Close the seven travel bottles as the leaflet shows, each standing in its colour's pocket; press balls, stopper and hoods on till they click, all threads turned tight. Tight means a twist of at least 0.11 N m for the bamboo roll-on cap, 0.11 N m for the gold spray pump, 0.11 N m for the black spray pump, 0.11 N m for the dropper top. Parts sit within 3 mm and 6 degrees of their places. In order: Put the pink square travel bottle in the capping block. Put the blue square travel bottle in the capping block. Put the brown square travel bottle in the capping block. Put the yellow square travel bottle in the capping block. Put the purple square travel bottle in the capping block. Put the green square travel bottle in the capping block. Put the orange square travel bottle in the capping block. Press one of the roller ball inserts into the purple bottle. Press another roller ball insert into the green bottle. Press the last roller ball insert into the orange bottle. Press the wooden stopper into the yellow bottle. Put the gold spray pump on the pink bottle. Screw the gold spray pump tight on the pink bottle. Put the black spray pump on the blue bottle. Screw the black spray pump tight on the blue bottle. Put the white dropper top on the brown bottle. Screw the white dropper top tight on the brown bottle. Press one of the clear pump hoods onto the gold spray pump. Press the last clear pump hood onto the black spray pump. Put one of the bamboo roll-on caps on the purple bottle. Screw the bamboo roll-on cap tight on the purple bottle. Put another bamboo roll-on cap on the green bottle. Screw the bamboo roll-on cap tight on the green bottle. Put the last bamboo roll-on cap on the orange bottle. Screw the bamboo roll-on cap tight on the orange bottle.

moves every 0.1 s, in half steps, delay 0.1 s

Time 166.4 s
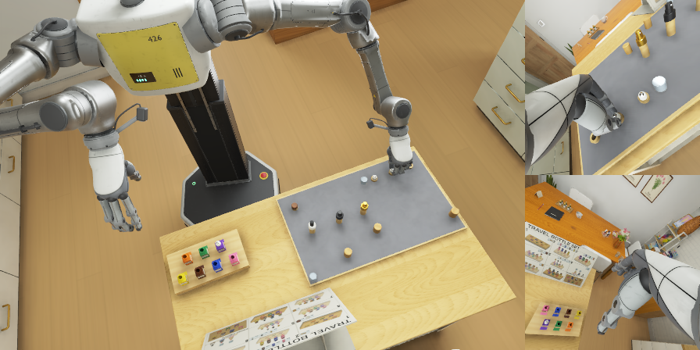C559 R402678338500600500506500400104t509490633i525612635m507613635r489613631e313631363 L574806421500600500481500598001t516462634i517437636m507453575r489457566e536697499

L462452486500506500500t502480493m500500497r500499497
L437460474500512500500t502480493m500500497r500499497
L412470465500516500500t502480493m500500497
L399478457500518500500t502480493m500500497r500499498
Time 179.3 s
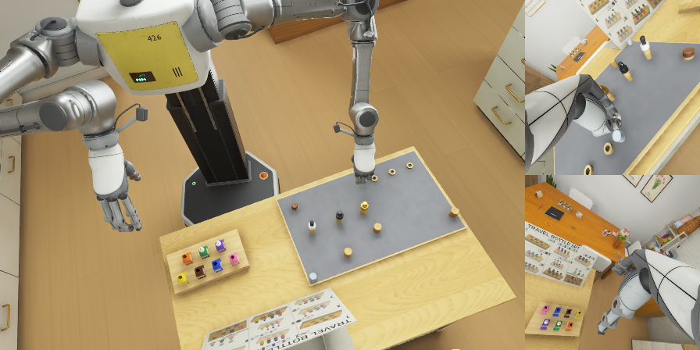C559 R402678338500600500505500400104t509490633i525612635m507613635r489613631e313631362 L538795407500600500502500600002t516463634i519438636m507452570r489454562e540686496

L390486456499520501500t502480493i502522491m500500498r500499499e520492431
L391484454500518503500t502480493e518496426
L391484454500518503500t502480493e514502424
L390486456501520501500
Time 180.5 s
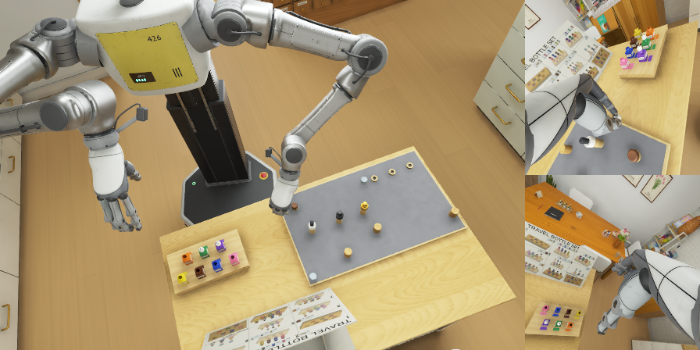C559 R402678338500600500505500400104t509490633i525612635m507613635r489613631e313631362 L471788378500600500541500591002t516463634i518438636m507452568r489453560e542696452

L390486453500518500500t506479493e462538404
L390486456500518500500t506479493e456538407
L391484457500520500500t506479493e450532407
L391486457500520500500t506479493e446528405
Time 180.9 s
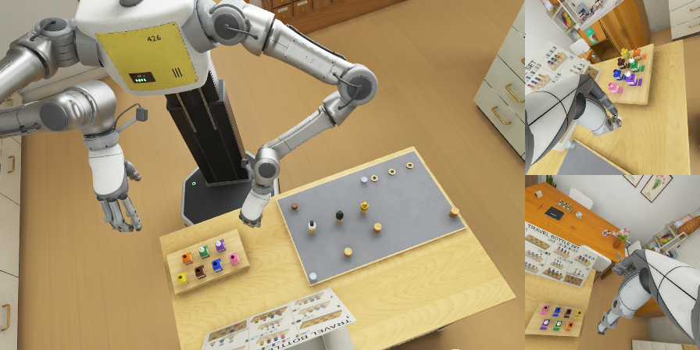C559 R402678338500600500505500400104t509490633i525612635m507613635r489613631e313631362 L448786368500600500553500585002t516463634i518438636m507452568r489453560e535704433

L392486456500518500500t506479493e439524403
L391484454500518500500t506479492e434520406
L391484454499518501500t506479492e428512409
L390484456499518501500t506479492
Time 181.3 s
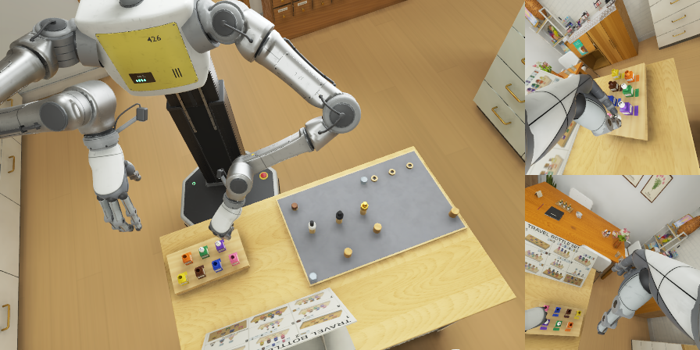C559 R402678338500600500505500400104t509490633i525612635m507613635r489613631e313631362 L426783358500600500564500577002t516463634i518438636m507452568r489453560e522709414

L390488456500518500500t506479493
L392490456500518500500t506479493
L404498462499516501500t506479493
L417506468499514501500t506479493
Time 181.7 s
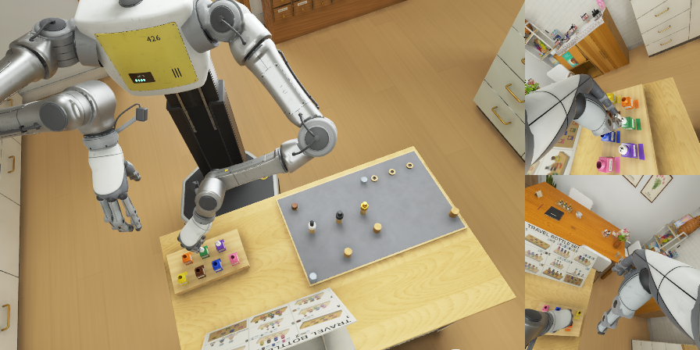C559 R402678338500600500505500400104t509490633i525612635m507613635r489613631e313631362 L404782349500600501573499568002t516463634i518438636m507452568r489453560e506711397

L440518477499510501500t506479492
L458526485499508501500t506479492
L478524494t506479492
L492516500t506479493e486504494
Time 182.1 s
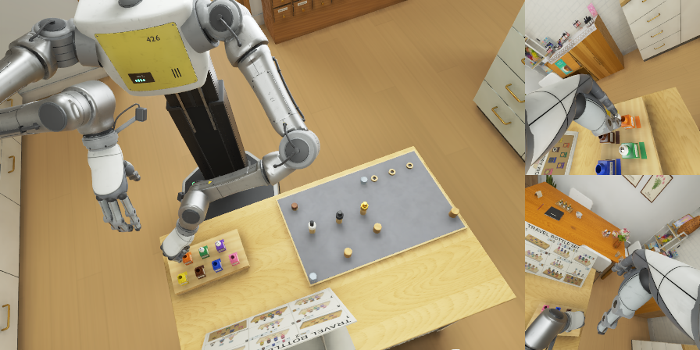C559 R402678338500600500506500400104t509490633i525612635m507613635r489613631e313631362 L392786344500600500578500562002t516463634i518438636m507452568r489453560e493713389

L501508501t506480493e496500496
L500502500t506479493e497500497
Lt506479493e497500500
Lt506479493
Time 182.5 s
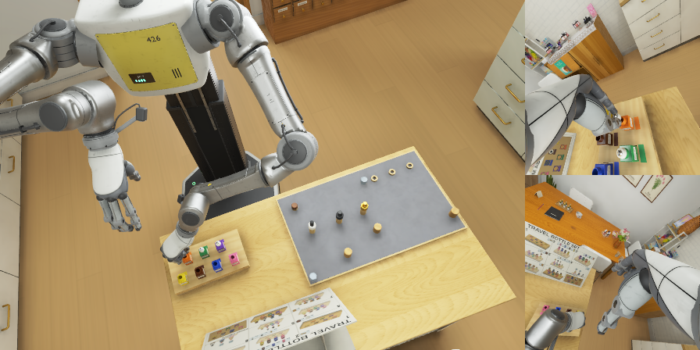C559 R402678338500600500506500400104t509490633i525612635m507613635r489613631e313631362 L392788344500600500578500562002t516463634i518438636m507452568r489453560e492714389

L500498503t506479492
Lt506479492
Lt506479492
Lt506479493
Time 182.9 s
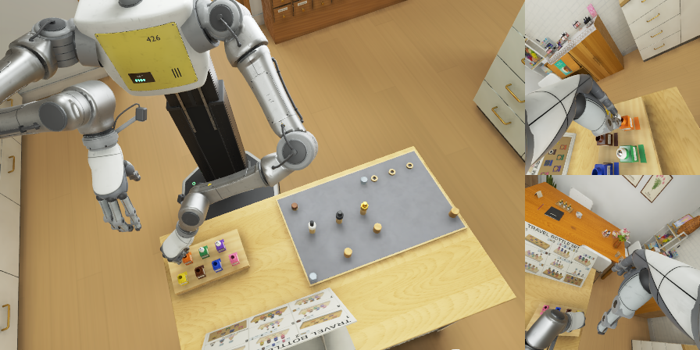C559 R402678338500600500506500400104t509490633i525612635m507613635r489613631e313631362 L392788344500600500578500562002t516463634i518438636m507452568r489453560e491714389

Lt506479493
L501498501t506479493
Lt506479492
Lt506479492
L500498503t506479492
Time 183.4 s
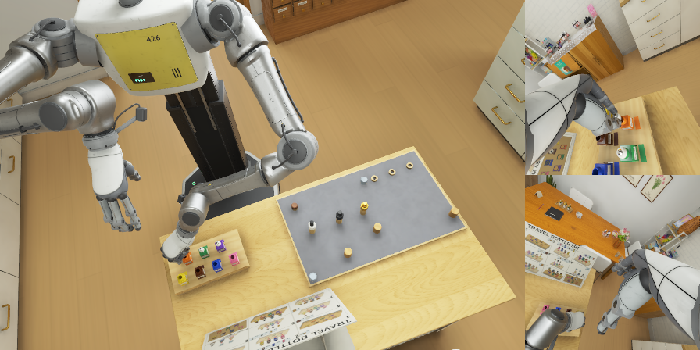C559 R402678338500600500506500400104t509490633i525612635m507613635r489613631e313631362 L392788344500600500578500562002t516463634i518438636m507452568r489453560e492713389

Lt506479493
L500500503t506479493
L499502501t506479493
L499504501t506479492
L500508503t506479492
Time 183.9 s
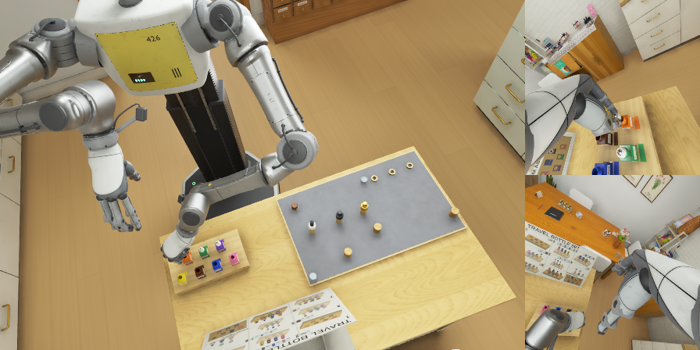C559 R402678338500600500506500400104t509490633i525612635m507613635r489613631e313631362 L392788344500600500578500562002t516463634i518438636m507452568r489453560e492714389

L500508503t506479492
L500508503t506479493
L499508501t506479493
L499510501t506479493
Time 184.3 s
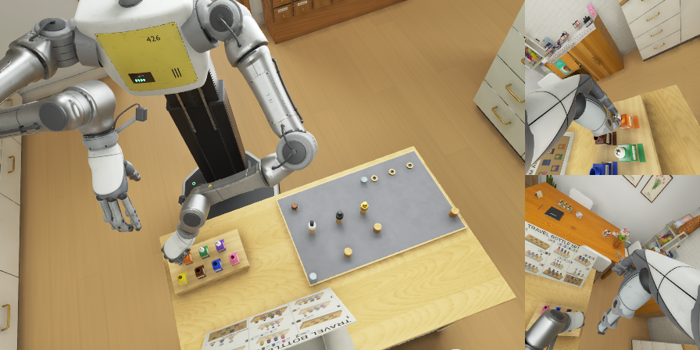C559 R402678338500600500506500400104t509490633i525612635m507613635r489613631e313631362 L392790344500600500578500562002t516463634i518438636m507452568r489453560e491715390

L500510503t507479492
L500508503t507479492
L500508503t507479492
L500510503t506480493
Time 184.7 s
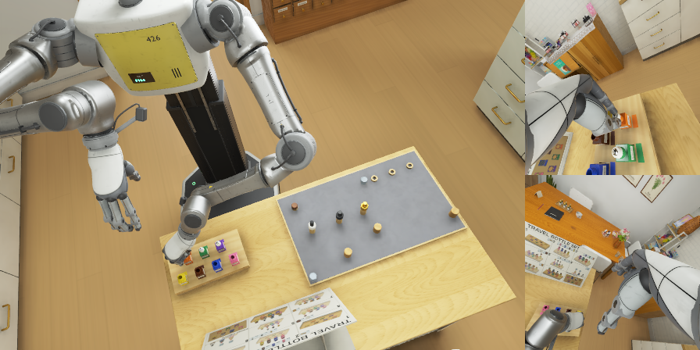C559 R402678338500600500506500400104t509490633i525612635m507613635r489613631e313631362 L392792344499600500578500562002t516463634i518438636m507452568r489453560e491716390

L501514501t506479493
L501518501t507479493
L501520501t507479493
L503522503t502480493i504522491
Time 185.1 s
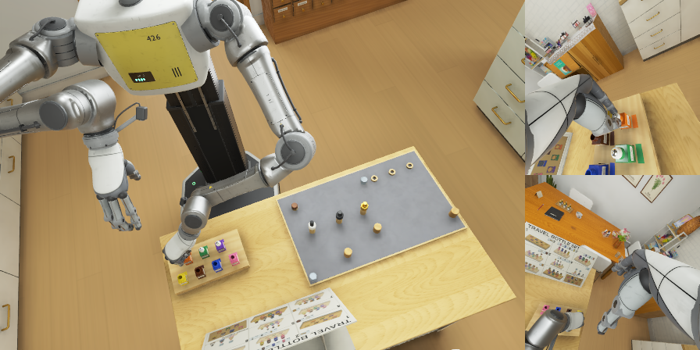C559 R402678338500600500506500400104t509490633i525612635m507613635r489613631e313631362 L392793344499600500578501562002t516463634i518438636m507452568r489453560e490717391

L500500500t502480493
L500498503t502480493
Lt502483494i491514493
Lt501486495i494507497
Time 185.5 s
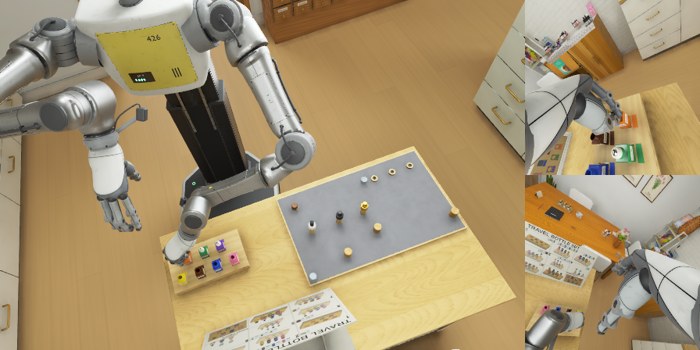C559 R402678338500600500506500400104t509490633i525612635m507613635r489613631e313631362 L392793344500600500578500562000t518457632i527451632m507452568r489453560e490717390

Lt501486495i495509496
Lt501485494i499512494
L504498493t501485495
L506496497t502493497i500504497m500500503r500501503
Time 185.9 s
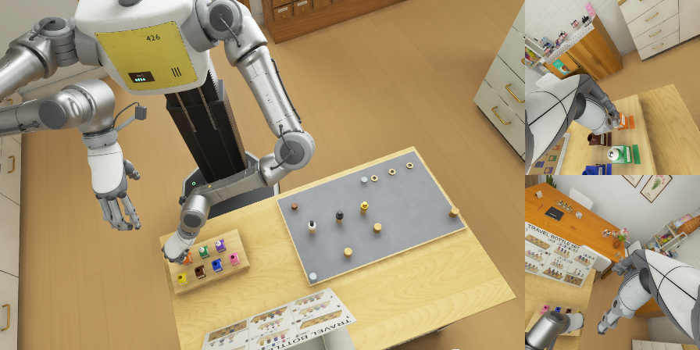C559 R401678338500600500505500400104t509490633i525612635m507613635r489613631e313631362 L391793345499600500578500562000t517458633i520448633m507452568r489453560e490717391

L501496504t499506500i497490501m500502508r500502505
L500494503t497515501i496480503m499501508r500503508
L501492499i497478503m499500507r500501506
L503488497i497479503m500500505r500501506
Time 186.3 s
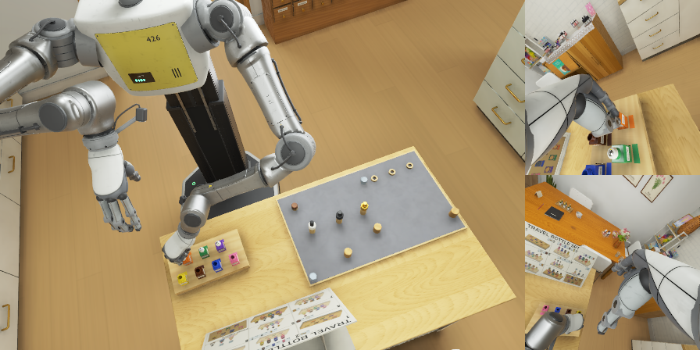C559 R402678338500600500506500400104t509490633i525612635m507613635r489613631e313631362 L391793345499600501578500562000t516464633i520442633m507453575r489456565e490717391

L501482499i497489500m500500502
L501470501i498500500m500500502
L505458506t500502500i499502499
L522452515500496500500t499505500i500499500
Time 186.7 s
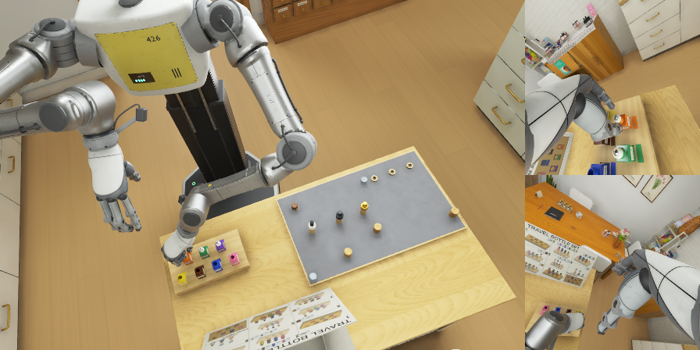C559 R402678338500600500506500400104t509490633i525612635m507613635r489613631e313631362 L391789344499600500578500562019t515473634i516422636m507453579r489457571e491715390

L542454524501492499500
L558468533501490499500
L564482536500490500500e558486533
L557492531500492500500
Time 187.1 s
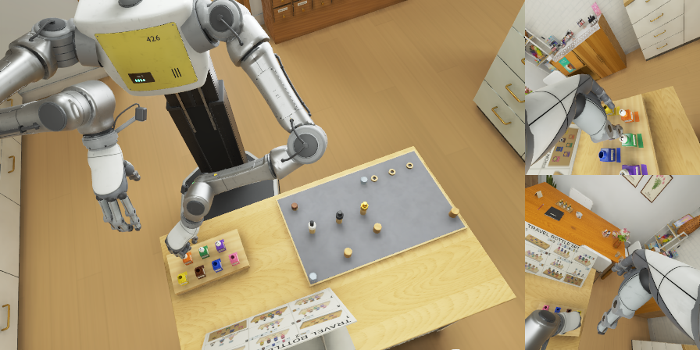C559 R402678338500600500506500400104t509490633i525612635m507613635r489613631e313631362 L399780349500600500575500566024t514477634i516421636m507453580r489457571e500711393

L545496524500492500500
L529498516
L515498510501498499500
L507498504
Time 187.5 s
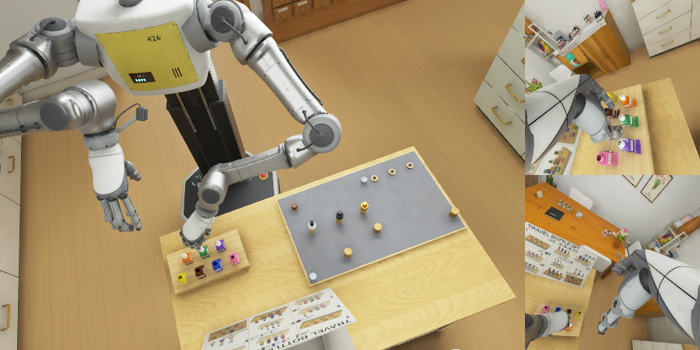C559 R402678338500600500506500400104t509490633i525612635m507613635r489613631e313631362 L409779353499600500571501570024t514477634i516421636m507453580r489457571e509710400

L500498503
hold
hold
hold
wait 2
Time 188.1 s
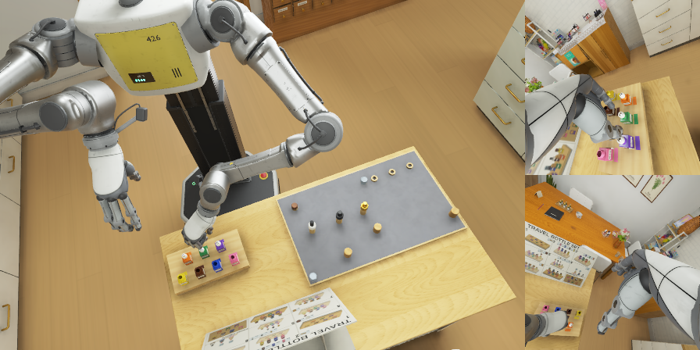C559 R402678338500600500506500400104t509490633i525612635m507613635r489613631e313631362 L410779354500600500571500570024t514477634i516421636m507453580r489457571e510710400

L497498503
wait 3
Lt500501500i500497500m500500501
Lt498508501i501488501m499500513
Lt497520502i504478502m498483539
Lt496526500i506477500m498457549
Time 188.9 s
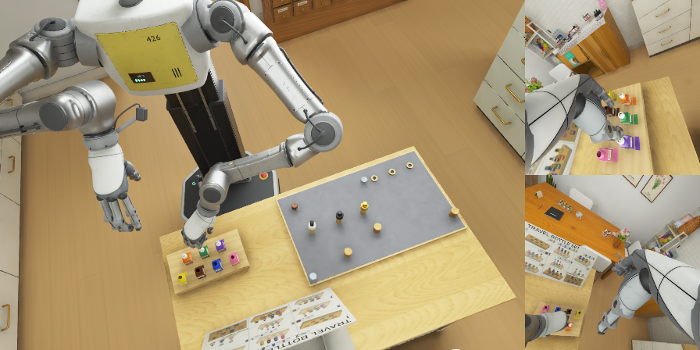C559 R402678338500600500506500400104t509490633i525612635m507613635r489613631e313631362 L410779354500600500571500570034t513483635i517412637m506454590r489457571e510710400

Lt497523497i505482497m499446535
Li505490497m502459513
Lm502475502
Lm502487500
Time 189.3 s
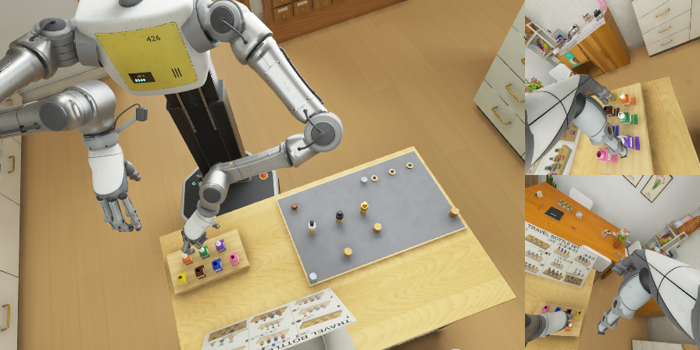C559 R402678338500600500506500400104t509490633i525612635m507613635r489613631e313631362 L410779354500600500571500570098t509509633i524393636m506397635r489457571e510710400

hold
Lt500499501m501500500
L503498503t501493501i501499499m500505500
L507494504t502489501i501502499m500509500
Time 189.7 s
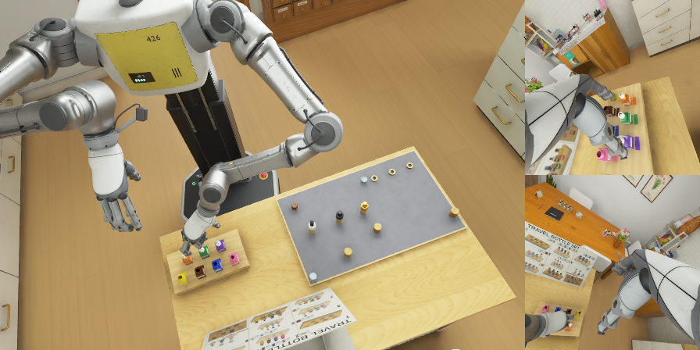C559 R402678338500600500506500400104t509490633i525612635m507613635r489613631e313631362 L410779354500600500571500570103t509510633i525393636m507389635r489457571e510710400

L517496512500498500500t502488500i501505499m500510500
L532500519t502490500i500506499m500510500
L550508527500496500500t502490500i500507499m500510500
L561512533500496500500t502490500i500508499m500511500
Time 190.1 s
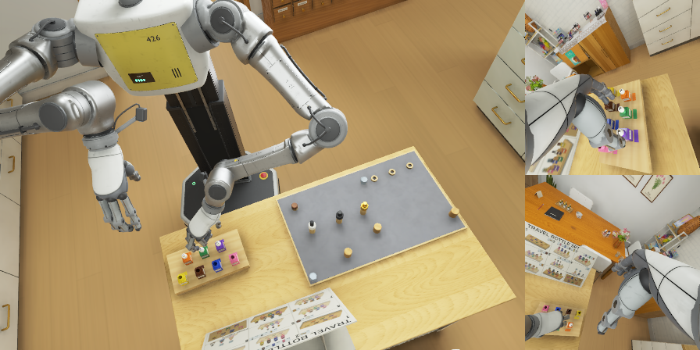C559 R402678338500600500506500400104t509490633i525612635m507613635r489613631e313631362 L415779356500600500570500571078t511495634i526400636m507402635r489457571e513709402

L577520541500494500500t502489500i500509500m500511500
L588524547500494500500t502490500i500510500m500511500
L593528550500494500500t502490500i500510500m500510500e559480577
L596530550500494500500t501491500i500510500m500510500e556474577
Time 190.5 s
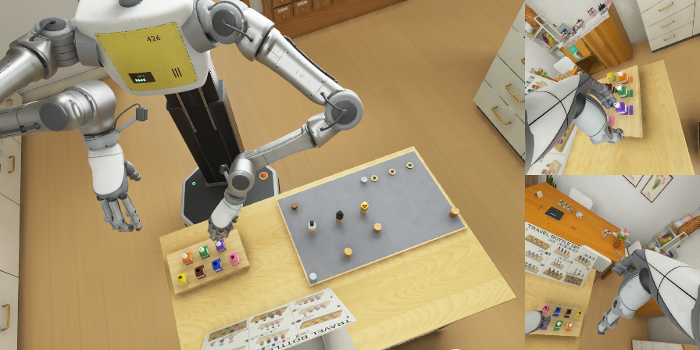C559 R402678338500600500506500400104t509490633i525612635m507613635r489613631e313631362 L431783365499600500567500574051t513481634i526412635m507416635r489457571e524708416

L597532551500494500500t500499500i500510500m500505500
L596532550500494500500t500499500i500505500m500504500
L596530550500494500500t500498500i500504500
L596530550501494499500
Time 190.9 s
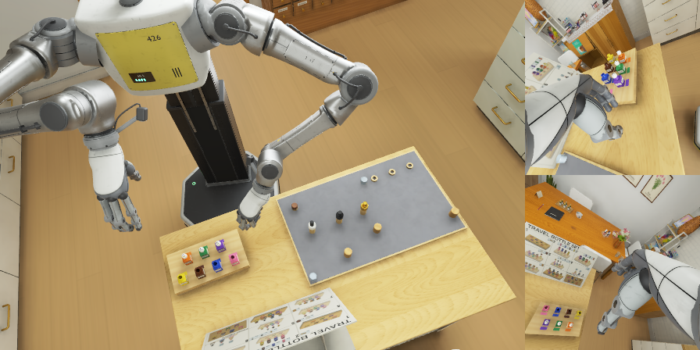C559 R402678338500600500506500400104t509490633i525612635m507613635r489613631e313631362 L452790374499600500564501577037t514477634i526422635m507424635r489457571e535703433

L596530550501494499500t500498500i500502500m500502500
L593532550499494499500t500492498i499505499m500505498r500500498
L588536547499494499500t499500500i500501500m499500500r499500500
L575536542500494500500t500501501m500498501r500500501
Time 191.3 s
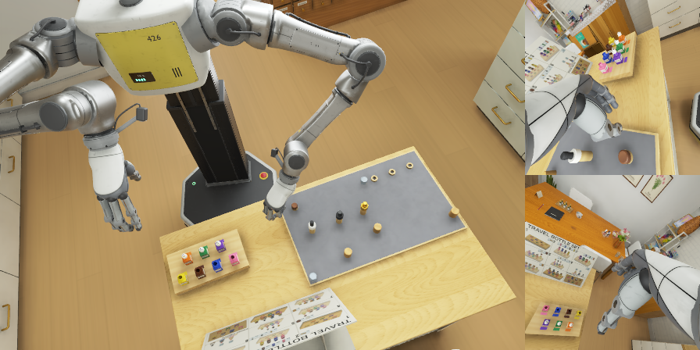C559 R402678338500600500506500400104t509490633i525612635m507613635r489613631e313631362 L472797384500600500561500579027t515471633i525427635m507428634r489457570e541698450

L560536532m500497501r500500501
L542534524500496500500t500501500i500499500
L525530515
L511520509
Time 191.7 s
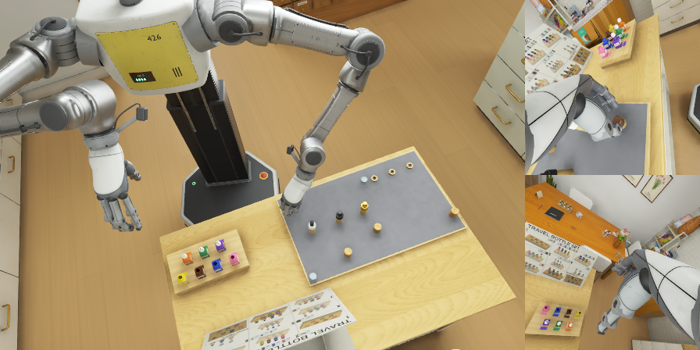C559 R402678338500600500506500400104t509490633i525612635m507613635r489613631e313631362 L483804390499600500559500581032t515474634i526425635m507425635r489457571e542698461

L501510501
L497504503
hold
hold
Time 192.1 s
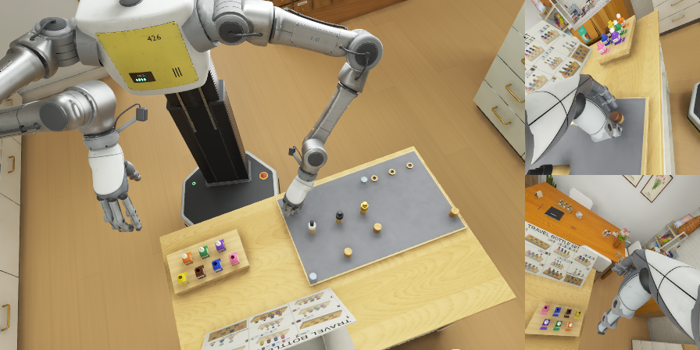C559 R402678338500600500506500400104t509490633i525612635m507613635r489613631e313631362 L484807391499600500559500581033t515474634i525425635m507425635r489457571e541701463

hold
L499498501t500497500i500503500m500504500
L499500501t501496500i500504500m500505500
Li500504500m500505500
Lt500497500i500504500m500505500
Lt500497500i500504500m500505500
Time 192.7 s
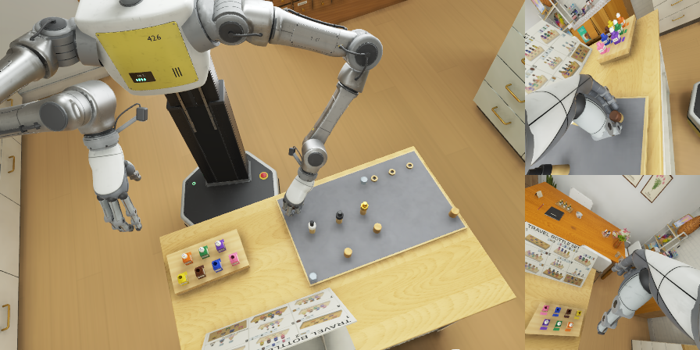C559 R402678338500600500506500400104t509490633i525612635m507613635r489613631e313631362 L484807391499600500559500581025t515470634i525429635m507430635r489457571e541701463

Lt500497500i500504500m500505500
Lt500497500i500505500m500505500
Lt501497500i500505500m500505500
L499498501t500501500i500501500m500501499
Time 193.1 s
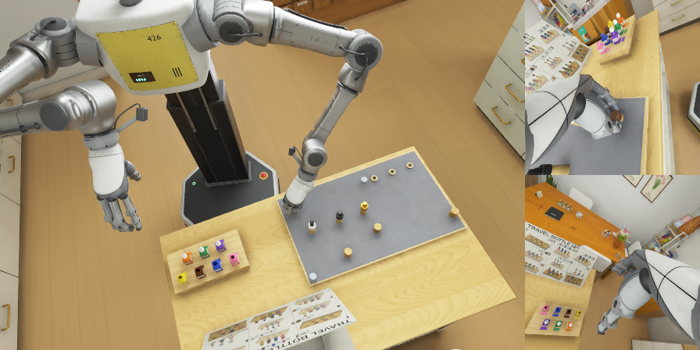C559 R402678338500600500506500400104t509490633i525612635m507613635r489613631e313631362 L484807391499600500559500581017t516468634i526434636m507436636r489457571e541701463

Lt500495499i499502499m500503498r500500499
L499492501t501488497i499504498m500505497r500500497
L499484501t501485496i499506498m500506498r500500497
L496468501t501487496m499506497r500500497
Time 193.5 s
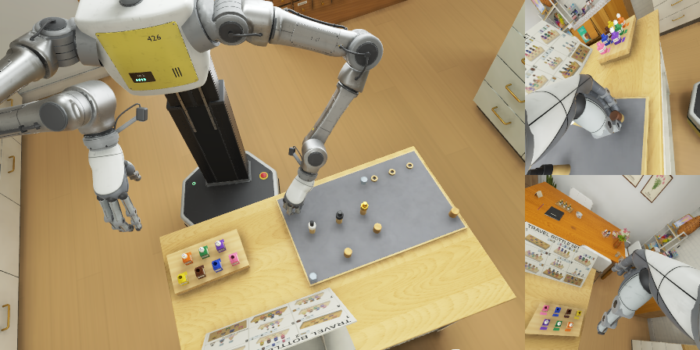C559 R402678338500600500506500400104t509490633i525612635m507613635r489613631e313631362 L484806391499600500559500581015t516466634i525435635m507436635r489457569e541700463

L489456497t501487496i499507498m499507497r500500497
L474448484500502500500t501487496r500500497
L453448470500504500500t501487497r500499497e506472439
L431454455500506500500t501487497r500499497
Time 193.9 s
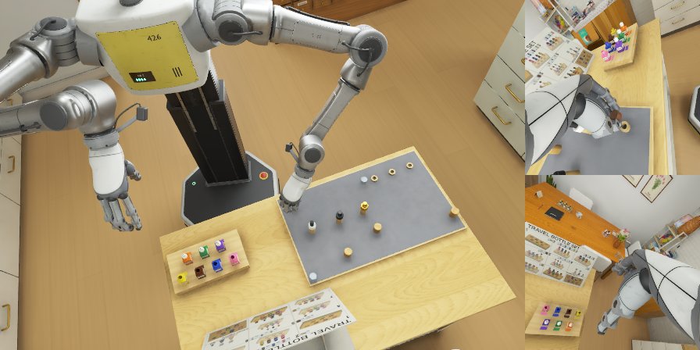C559 R402678338500600500505500400104t509490633i525612635m507613635r489613631e313631362 L481797388499600500559500581014t516465634i526434635m506437635r489456565e543695460

L414462444500506500500t501487496r500499497
L406470438500506500500t501487496r500499497
L404476436500508500500t501487496m500506498
L403480438500508500500t501487496i499508498r500499498
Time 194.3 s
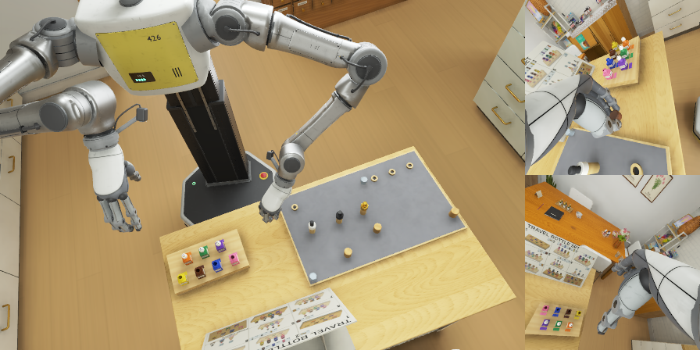C559 R402678338500600500505500400104t509490633i525612635m507613635r489613631e313631362 L463791376499600500563500578014t516465634i526434635m506437635r489455561e541695444

L403480438500506500500t500487496r500499499
L403480438500506500500t500487496
L403480438500506500500t500487496
L403480438499508499500t500487496e439514403
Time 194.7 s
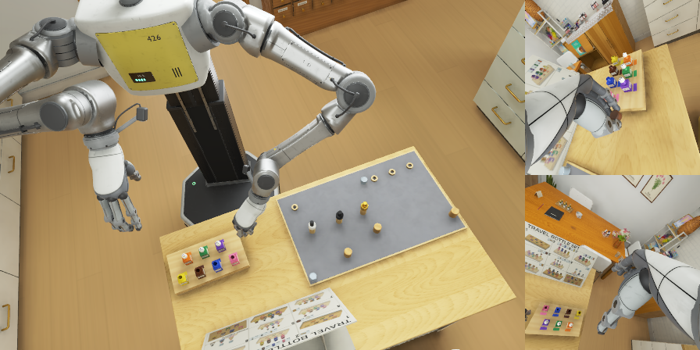C559 R402678338500600500505500400104t509490633i525612635m507613635r489613631e313631362 L444787363499600501566500575014t516465634i526435636m507437635r489454560e532702425

L404478436499508499500t500487496e435508405
L404478436500506500500t500487496e431506409
L404480439500506500500t500487496i498508497e428504414
L404480439499506501500t500487496e423500418
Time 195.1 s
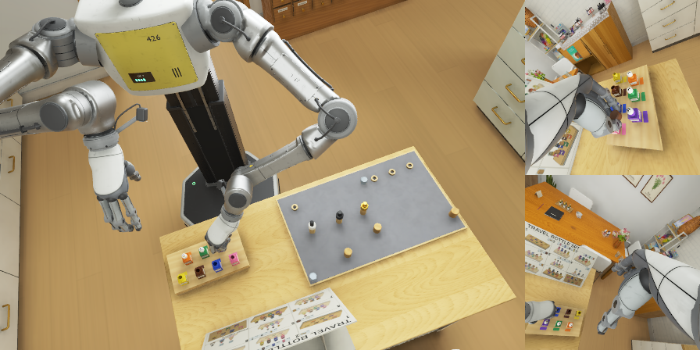C559 R402678338500600500505500400104t509490633i525612635m507613635r489613631e313631362 L424784350500600501570499571014t516465634i526435636m507437635r489454560e519704405

L403480438497506500500t500487496
L404482436497506500500t500487496
L406488438500508500500t500487496
L415498445500506500500t500487496
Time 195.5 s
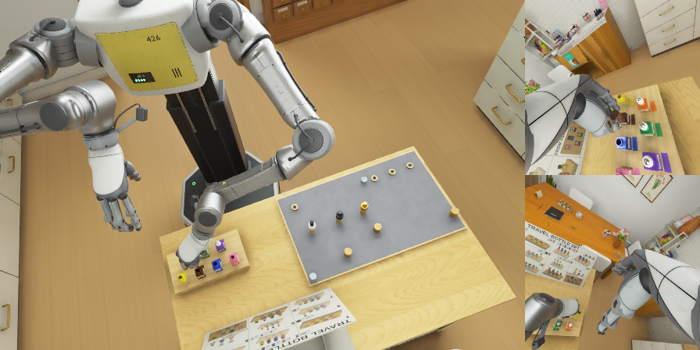C559 R402678338500600500505500400104t509490633i525612635m507613635r489613631e313631362 L405781336500600501573500568014t516466634i526435635m507437635r489454560e502704390

L426510454499504501500t500487496
L449524469497504500500t500487496
L468530481t500487496
L487528493t500487496
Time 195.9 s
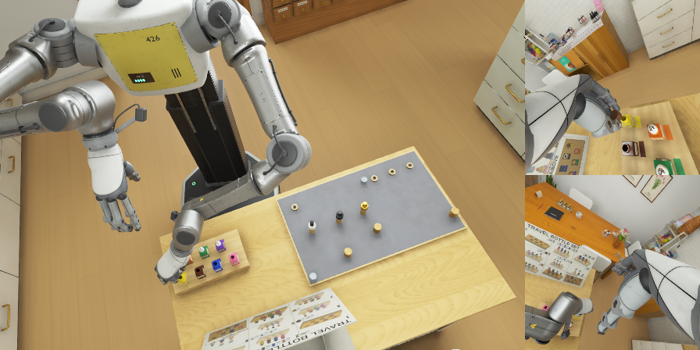C559 R402678338500600500505500400104t509490633i525612635m507613635r489613631e313631362 L391784327501600501576499565014t516466634i526435635m507437635r489454560e486704381

L496520498t500487496
L501508501499500501500t500487496
L500502503t500486496
Lt500486496
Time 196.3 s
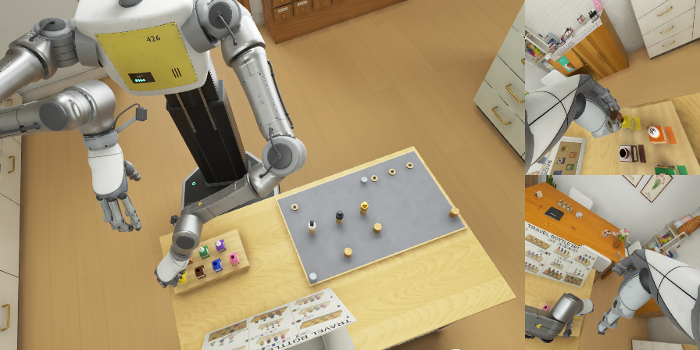C559 R402678338500600500506500400104t509490633i525612635m507613635r489613631e313631362 L390788326500600501576500565014t516466634i526435635m507437635r489454560e483707381

Lt500487496
Lt500487496
Lt500486496
Lt500486496
Lt500486496
Lt500487496
L501498501t500487496
Lt500486496
Lt500486496m500505498
Lt500486496
Lt500487496
L500498503t500487496
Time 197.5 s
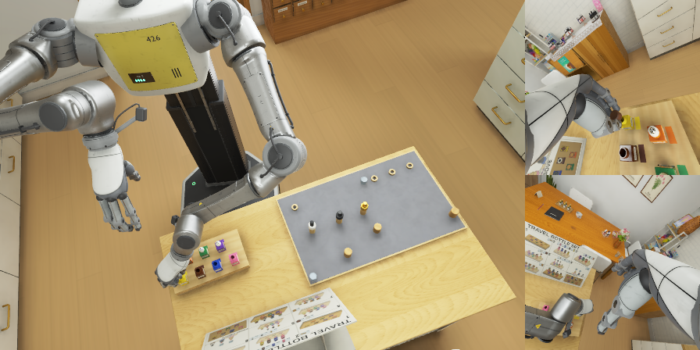C559 R402678338500600500506500400104t509490633i525612635m507613635r489613631e313631362 L390788326500600500576500565014t516466634i526435635m507437635r489454560e483708381

L500502503t500486496
L500506503t500486496
L498508504t500486496
L500508503t500486496
L500508503t500486496
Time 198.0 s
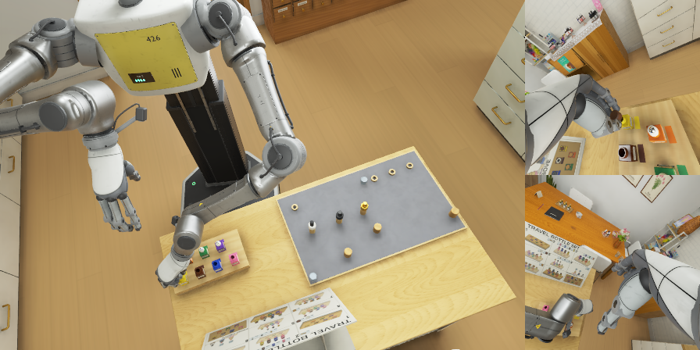C559 R402678338500600500506500400104t509490633i525612635m507613635r489613631e313631362 L390789326500600500576500565014t516466634i526435635m507437635r489454560e483708382

L500510503t500486496
L500510503t500486496
L500506503t500486496
L500502503t500486496
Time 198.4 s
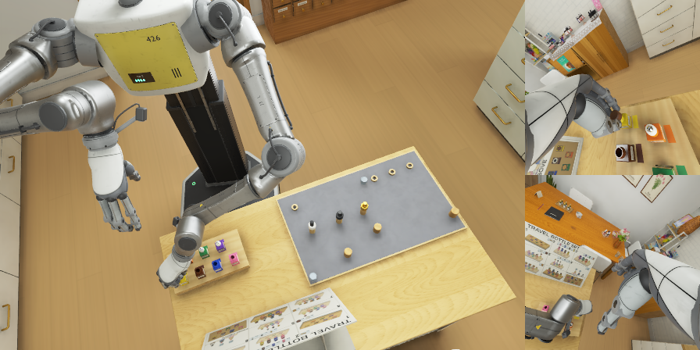C559 R402678338500600500506500400104t509490633i525612635m507613635r489613631e313631362 L390791327500600500576500565014t516466634i526435635m507437635r489454560e482710382

Lt500486496
Lt500486496
Lt500486496
L501498501t500493498i499504499m500503499
L500496503t500501500i500501500m500501500
L500494503i500499500m500499500
